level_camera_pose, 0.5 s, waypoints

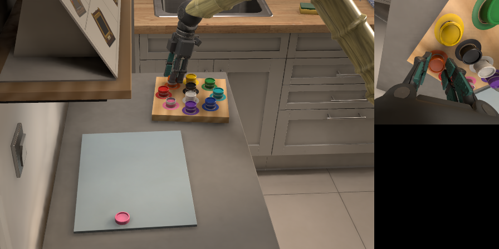R -17 906 1636, -22 97 -10, 40 0 -92, 35. Camera 1833, 2 56 83, 100 -3 0
R496726659478597490540500408035

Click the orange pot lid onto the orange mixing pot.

R494728658499600499540500408026
